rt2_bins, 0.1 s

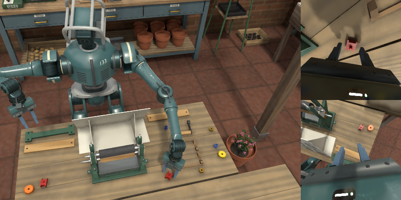R 383 -327 314, 37 21 -91, 49 -87 -1, 40. L 644 325 39, 15 -15 -98, 69 72 -1, 54. Base. Camera 1301 -16 1372, -66 20 -73, 24 97 5

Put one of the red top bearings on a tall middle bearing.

0 128 128 128 128 128 128 163 129 127 125 128 128 128 129 128 128 128
